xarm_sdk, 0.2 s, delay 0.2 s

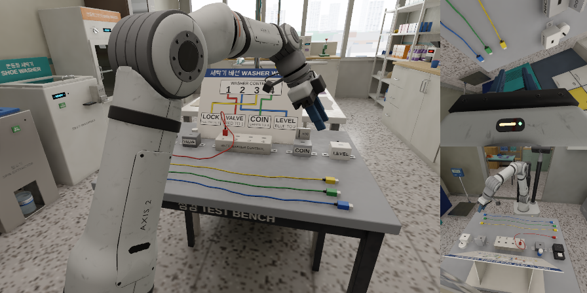R 518 -374 173, -2 -52 -85, 91 -36 20, 36. Camera -117 -192 373, 91 13 -40, 12 -99 -3
arm.set_servo_cartesian([518.5, -373.5, 172.5, 166.7, 29.0, 61.9])
arm.set_gripper_position(277)

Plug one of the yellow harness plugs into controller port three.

arm.set_servo_cartesian([501.1, -403.9, 121.0, 176.4, 42.0, 77.4])
